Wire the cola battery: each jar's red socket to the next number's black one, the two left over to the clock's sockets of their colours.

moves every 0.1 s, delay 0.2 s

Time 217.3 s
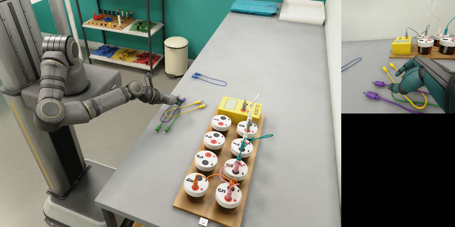C538 R507669485539563567587500450013t513522605i512558605m506537562e405631415

R507505511500497500500e520492499
R513510519500494500500e533487500
R517514525500492500500e542486503
R516517524500493500500e540488505
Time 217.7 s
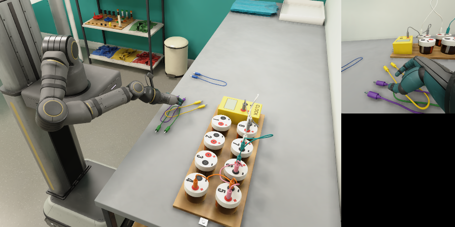C538 R508670487538563568587500451013t513522605i512558605m506537562e407630415

R512519520500495500500e533493507
R508518514e523498507
R505516509e515502506
R502511505
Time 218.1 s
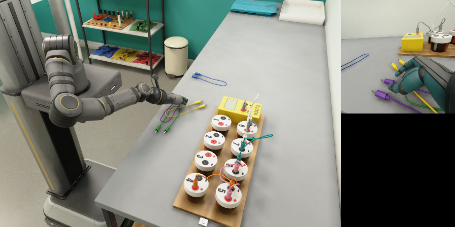C538 R512675494533563570590500457013t513522605i512558605m506537562e419626416

hold
R500504500
Ri500499500
hold
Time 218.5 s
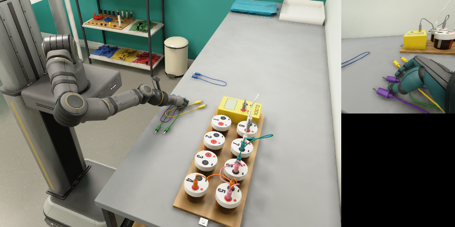C538 R513677496533563571591499458012t514522605i513558605m506537562e422626417

Rt498499500
Rt498503500i499498500
Rt498505500i499496500
Re504496500
Rt498505500i499495500
Rt499505500i500494500
Rt499505500i500493500
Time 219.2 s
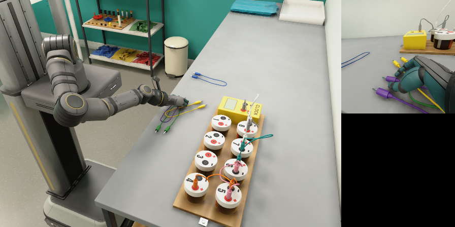C538 R513677495533563571591499458009t514525605i513557606m506537562e422626417

Rt498506499i500492499
Rt498506499i500491499
Rt499501500
Rt500506498i501490497
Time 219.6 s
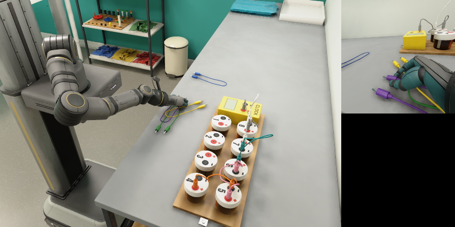C538 R513677495534562570591499458003t514530605i513554607m506537562e423625417

Rt500512495i502485494m500500497
Rt500516494i502482493
hold
Rm500500497
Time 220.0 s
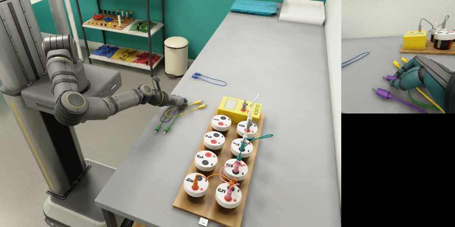C538 R513677495534563571591499458001t514531605i514551606m506537561e423625417

Rt501515494
hold
Rm500500497
R500501500
R499497500e505490499
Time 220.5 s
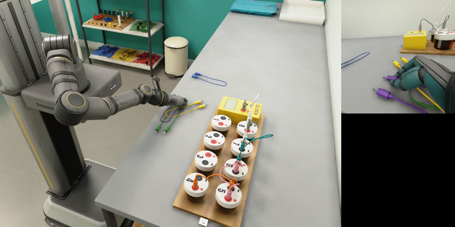C538 R513677496533562571591499458000t513531604i513551606m506537557e423625417

R498489498m500500498e505483497
R497482496499499501500e503476494
R497482496t500510497i502487496m500501498
Rt500506498i502491497
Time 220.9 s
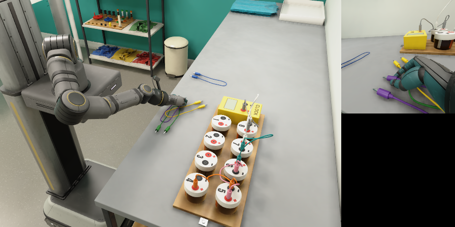C538 R513677496533563571591500458000t514531604i513551606m506537554e424623417

hold
Rt500507498m500500501
Rt501508498
hold
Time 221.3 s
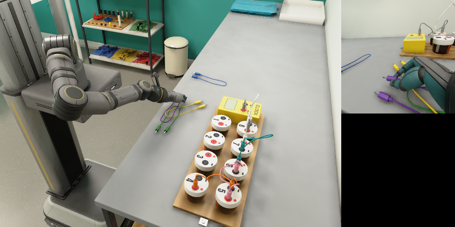C538 R512672495532563570591500459002t513530605i513551606m506538553e424619415

R500498498500499500500
R496487489499497501500
R490474479498495501500
R482463467496492501500
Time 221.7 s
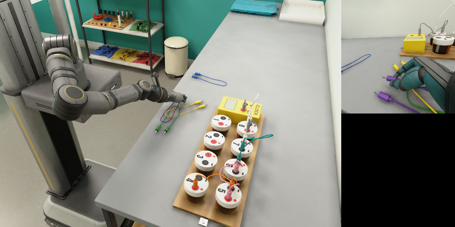C538 R512672495532563570591500459002t513530605i514550606m506538554e424618415

R475457458495489502500
R471455452494487502500t501510497
R469454449494486502500t501511496i501490497
R469453449493486502500t501513495i501488496
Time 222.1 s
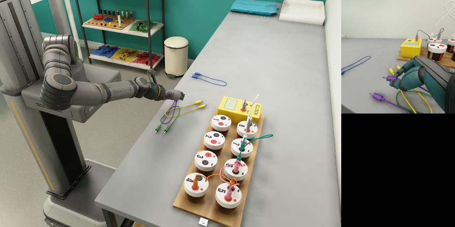C538 R508663487527566570594499465002t513530605i514550606m506538554e418603412

R470452452493485502500t502514495i502487495m500500499
R475448458491484502500t502514495i503485495
R480443467490482502500t502516494i503483494
R487435478488480501500
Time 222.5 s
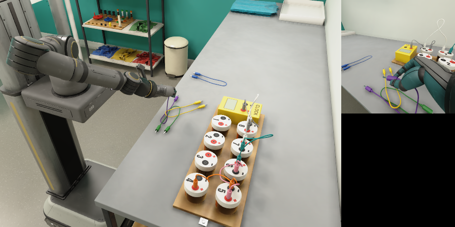C538 R498649472516571568598499479001t513531604i513551606m506538553e405576416

R493430488487478501500
R497426495486477500500
R500423500486477500500e498465546
R501422502485477498500
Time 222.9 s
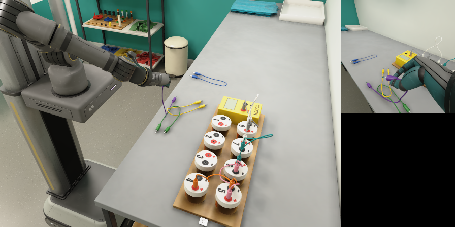C538 R492631463502579561600499498001t514531604i514551606m506538553e398556430

R501421502486478497500
R500424500486479496500
R499429495486481496500
R497441486487482495500
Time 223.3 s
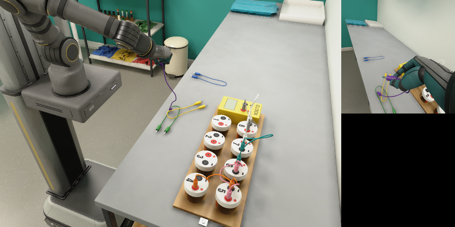C538 R492608462490588547598500521001t514531604i514551606m506538553e397547443

R494455474487483494500
R491473460488485494500
R488489448489486494500
R486500440489488494500
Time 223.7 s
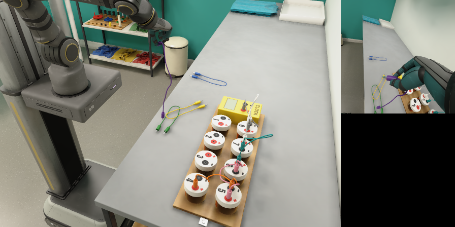C538 R491589459487594531592500540001t514531604i514551606m506538553e398545447

R485507437489488493500t502511496i501488496
R487514440488489492500t502507498i500492498
R490522446488489492500t502508498
R496532458487489490500m500500501
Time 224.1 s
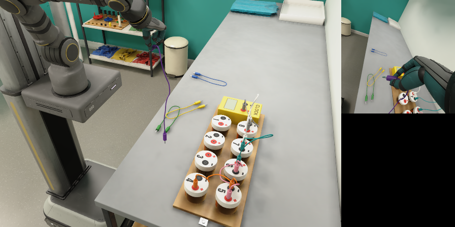C538 R487587442490598518585499552001t514531604i514551606m506538553e397548442

R502542468486489489500
R509550477485490488500t500508497
R515554481484491487500t500509497i502489496
R523556481484493486500t500510497i502488496
